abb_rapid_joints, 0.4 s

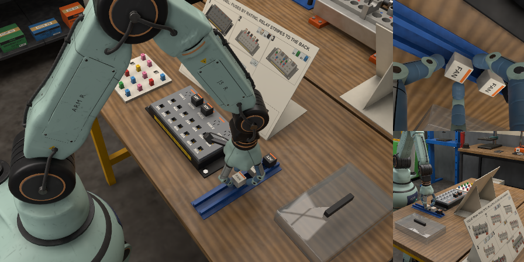R joints 32 22 119 9 31 -28, 339 -224 44, 1 0 -100, 98 -21 1, 41, tips 0 -29 146, 25 15 146, -24 14 147. Torso joints 269. Base. Camera -138 -516 861, 48 45 -76, 68 -73 0
MoveAbsJ [32.2,22.3,119.5,9.1,31.1,-27.6], vmax, fine, tool0;
g_MoveTo 41.2;
Set_thumb [0.0,-28.5,146.4];
Set_index [25.3,14.5,146.4];
Set_middle [-24.4,13.9,147.0];
Set_torso [268.8];
Set_base [0.0,0.0,0.0];

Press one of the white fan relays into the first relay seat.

MoveAbsJ [32.2,22.5,119.6,9.2,30.8,-27.6], vmax, fine, tool0;
g_MoveTo 27.8;
Set_thumb [0.0,-22.5,146.4];
Set_index [19.3,11.5,146.3];
Set_middle [-16.9,9.5,146.8];
